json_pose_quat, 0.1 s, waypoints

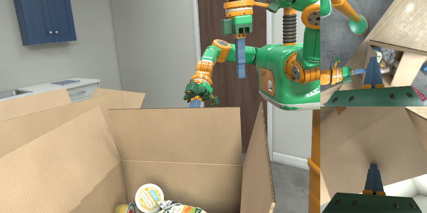R 434 241 321, 33 74 -58, -69 61 38, 0. L 300 301 464, 0 0 -100, 0 100 0, 0. Camera 489 1027 581, 3 -97 -24, -100 0 -10
{"right": {"position": [0.434, 0.241, 0.321], "rotation": [0.313, -0.288, 0.842, 0.333], "gripper": 0.000}, "left": {"position": [0.300, 0.301, 0.464], "rotation": [0.001, 0.001, -1.000, 0.002], "gripper": 0.000}}

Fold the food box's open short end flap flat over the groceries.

{"right": {"position": [0.428, 0.213, 0.328], "rotation": [0.319, -0.288, 0.838, 0.336]}, "left": {"position": [0.337, 0.285, 0.434], "rotation": [-0.016, 0.047, -0.999, 0.000]}}
